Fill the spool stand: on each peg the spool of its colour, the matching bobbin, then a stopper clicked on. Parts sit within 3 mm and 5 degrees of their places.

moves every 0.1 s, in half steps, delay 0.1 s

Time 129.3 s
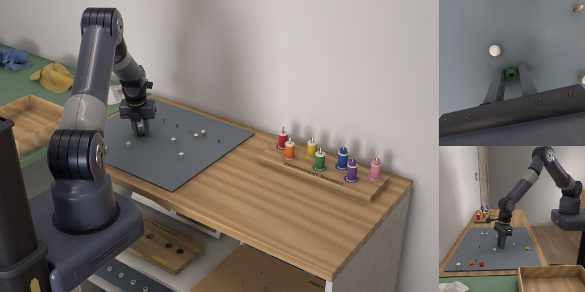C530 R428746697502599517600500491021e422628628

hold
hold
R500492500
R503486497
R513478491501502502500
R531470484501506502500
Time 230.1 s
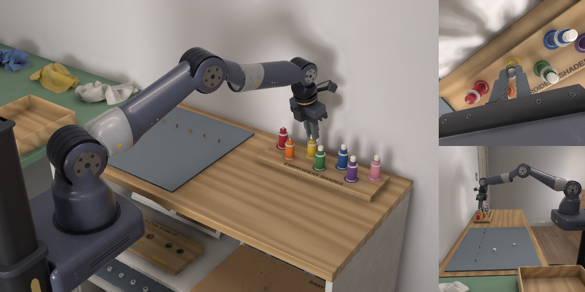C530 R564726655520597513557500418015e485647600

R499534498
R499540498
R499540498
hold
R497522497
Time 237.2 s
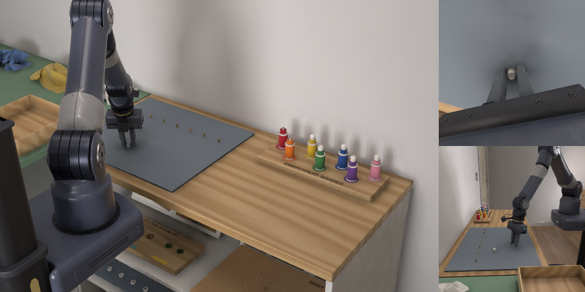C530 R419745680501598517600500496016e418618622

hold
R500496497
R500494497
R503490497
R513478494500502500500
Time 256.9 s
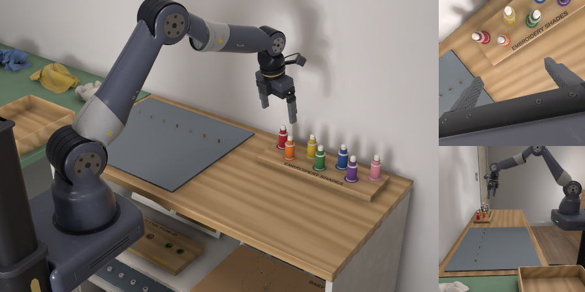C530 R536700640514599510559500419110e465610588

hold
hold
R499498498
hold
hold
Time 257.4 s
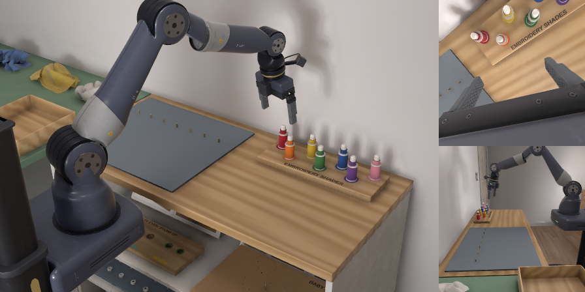C530 R536700640514599510558500419110e465610588

hold
hold
hold
hold
hold
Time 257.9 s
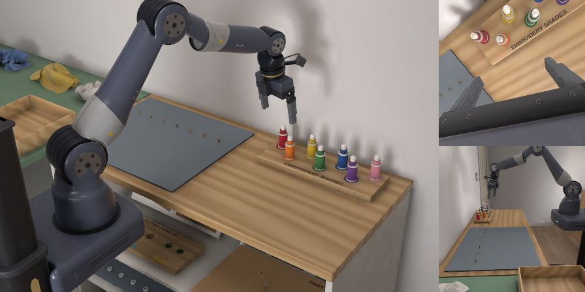C530 R536700640514599510558500419110e465610588

done
